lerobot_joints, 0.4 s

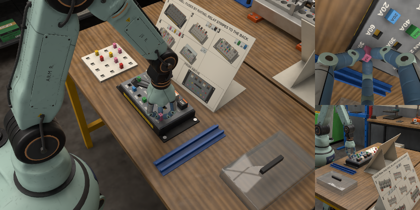R joints 14 12 129 4 31 -6, 339 -88 74, 1 0 -100, 98 -19 1, 12, tips 0 -13 146, 12 7 146, -12 7 146. Torso joints 269. Base. Camera -138 -516 861, 48 45 -76, 68 -73 0
{"j1.pos": 13.9, "j2.pos": 12.1, "j3.pos": 128.9, "j4.pos": 3.6, "j5.pos": 30.5, "j6.pos": -5.8, "grip.pos": 8, "thumb_x.pos": 0.0, "thumb_y.pos": -13.5, "thumb_z.pos": 145.7, "index_x.pos": 12.3, "index_y.pos": 7.0, "index_z.pos": 145.8, "middle_x.pos": -11.9, "middle_y.pos": 6.8, "middle_z.pos": 146.2, "t1.pos": 268.8, "forward.pos": 0.0, "left.pos": 0.0, "turn_left.pos": 0.0}

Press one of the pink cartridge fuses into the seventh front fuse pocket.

{"j1.pos": 13.8, "j2.pos": 13.4, "j3.pos": 129.0, "j4.pos": 3.8, "j5.pos": 29.1, "j6.pos": -6.1, "grip.pos": 0, "thumb_x.pos": 0.0, "thumb_y.pos": -6.9, "thumb_z.pos": 142.8, "index_x.pos": 4.5, "index_y.pos": 2.9, "index_z.pos": 141.7, "middle_x.pos": -3.5, "middle_y.pos": 1.8, "middle_z.pos": 141.5, "t1.pos": 268.8, "forward.pos": 0.0, "left.pos": 0.0, "turn_left.pos": 0.0}
